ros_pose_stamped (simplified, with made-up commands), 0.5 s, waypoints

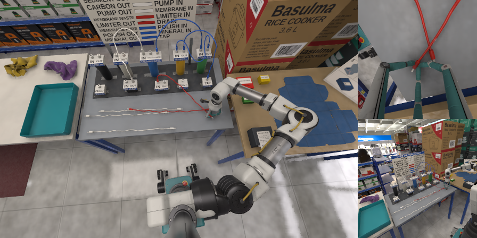R 513 -299 771, -4 -3 -100, 58 -81 0, 7, tips 0 -14 199, 4 6 197, -5 6 197. Base. Camera 155 -18 1739, 35 -5 -93, -16 -99 0
pose: {position: {x: 0.5133, y: -0.2989, z: 0.7711}, orientation: {x: 0.952, y: 0.306, z: -0.022, w: 0.006}}
gripper: {position: 0.0069}
thumb: {thumb_x: 0.0000, thumb_y: -0.0135, thumb_z: 0.1988}
index: {index_x: 0.0041, index_y: 0.0065, index_z: 0.1970}
middle: {middle_x: -0.0053, middle_y: 0.0065, middle_z: 0.1965}
base: {forward: 0.0000, left: 0.0000, turn_left: 0.000}

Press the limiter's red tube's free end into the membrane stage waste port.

pose: {position: {x: 0.4984, y: -0.2997, z: 0.7692}, orientation: {x: 0.934, y: 0.300, z: -0.187, w: 0.058}}
gripper: {position: 0.0064}
thumb: {thumb_x: 0.0000, thumb_y: 0.0061, thumb_z: 0.1916}
index: {index_x: -0.0062, index_y: -0.0114, index_z: 0.1901}
middle: {middle_x: 0.0041, middle_y: -0.0088, middle_z: 0.1906}
base: {forward: 0.0000, left: -0.0001, turn_left: 0.000}
